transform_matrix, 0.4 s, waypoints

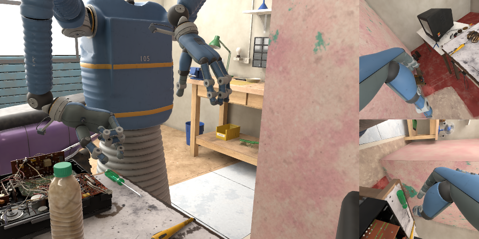R 480 -381 90, 81 3 -58, -3 100 2, 17, tips 27 45 198, 28 105 200, 11 70 120, -18 65 106. L 593 -94 286, 0 0 -100, -100 0 0, 154, tips 26 17 196, 37 -167 198, 7 -168 200, -22 -169 194. Camera 1344 -842 464, -72 64 -25, 66 75 2
right matrix: -0.582 -0.026 0.813 0.480 -0.002 1.000 0.030 -0.381 -0.813 0.016 -0.582 0.090; gripper: 0.017; thumb: 0.027 0.045 0.198; index: 0.028 0.105 0.200; middle: 0.011 0.070 0.120; ring: -0.018 0.065 0.106
left matrix: -0.001 -1.000 -0.002 0.593 -1.000 0.001 0.002 -0.094 -0.002 0.002 -1.000 0.286; gripper: 0.154; thumb: 0.026 0.017 0.196; index: 0.037 -0.167 0.198; middle: 0.007 -0.168 0.200; ring: -0.022 -0.169 0.194

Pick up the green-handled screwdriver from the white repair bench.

right matrix: -0.203 -0.028 0.979 0.482 -0.006 1.000 0.027 -0.383 -0.979 0.000 -0.203 0.040; middle: 0.010 0.070 0.120; ring: -0.018 0.065 0.107
left matrix: -0.001 -1.000 -0.002 0.593 -1.000 0.001 0.002 -0.095 -0.002 0.002 -1.000 0.286
